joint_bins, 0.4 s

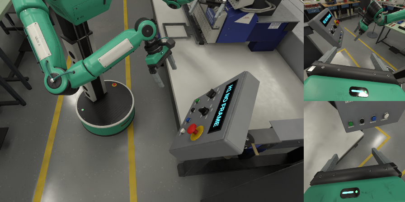R joints 58 22 -52 103 -144 96 47, 678 -76 1189, 55 9 -83, 15 -99 0, 110. L joints 49 39 -19 93 -74 84 -54, 641 217 1324, 14 -90 -41, -98 -8 -16, 110. Torso joints 829. Camera 922 -536 1728, -32 47 -82, 78 63 6

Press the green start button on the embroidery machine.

done
